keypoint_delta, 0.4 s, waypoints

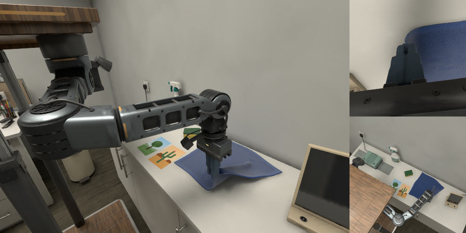R 90 368 402, 0 100 -1, -57 1 82, 4. Camera 471, -3 39 92, 100 9 0

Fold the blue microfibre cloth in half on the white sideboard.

R448490575501501498496501505
